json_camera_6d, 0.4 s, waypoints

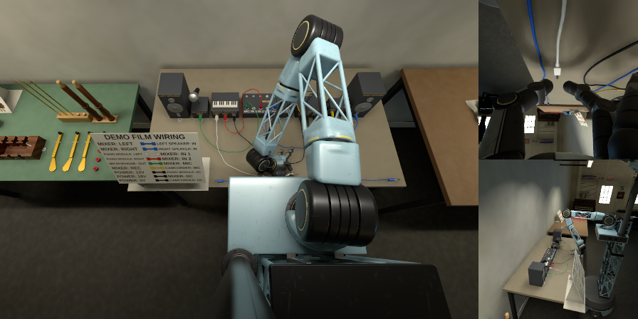R 261 65 1106, 65 23 72, -5 -94 34, 17, tips 0 -21 175, 30 121 160, 0 19 177, -30 119 162. Base. Head 0 69. Camera 1105, 0 -36 -93
{"arm": {"position": [0.261, 0.065, 1.106], "rotation": [-0.759, 0.259, 0.598, -0.050, -0.938, 0.343], "gripper": 0.017, "thumb": [0.000, -0.021, 0.175], "index": [0.030, 0.121, 0.160], "middle": [0.000, 0.019, 0.177], "ring": [-0.030, 0.119, 0.162]}, "base": [0.000, 0.000, 0.000], "head": [0.000, 1.200]}

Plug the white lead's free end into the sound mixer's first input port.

{"arm": {"position": [0.259, 0.078, 1.135], "rotation": [-0.761, 0.258, 0.596, -0.050, -0.938, 0.343], "gripper": 0.020, "thumb": [0.000, -0.023, 0.176], "index": [0.030, 0.127, 0.155], "middle": [0.000, 0.021, 0.178], "ring": [-0.030, 0.121, 0.159]}, "base": [0.000, 0.000, 0.000], "head": [0.000, 1.198]}
